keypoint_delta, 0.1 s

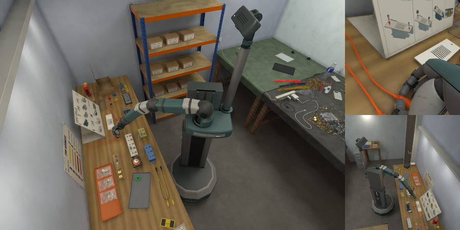R -505 1312 914, -12 92 -38, -70 19 69, 1, tips 18 34 106, 19 56 108, 6 44 65. Base. Camera 1311, 0 75 67, 100 0 0

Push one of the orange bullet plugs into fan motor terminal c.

R488499493518509518522506509t500503498i500497499m500500500 B500500500
